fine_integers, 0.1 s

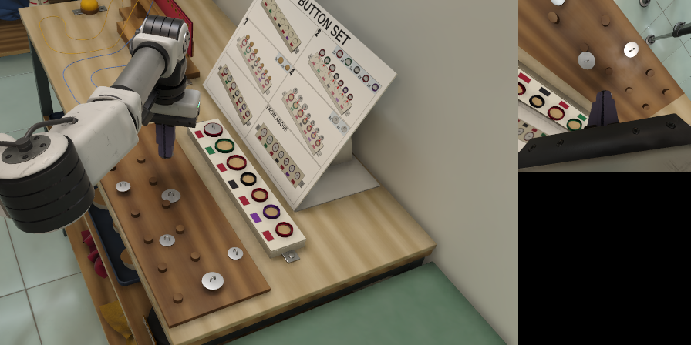R 631 170 66, 0 1 -100, -99 11 0, 1. Camera 716 -663 774, 8 74 -67, 100 -2 10
63109,17046,6598,-20921,23359,41,134

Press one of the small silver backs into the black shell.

68373,16180,6625,-22765,21535,12,35
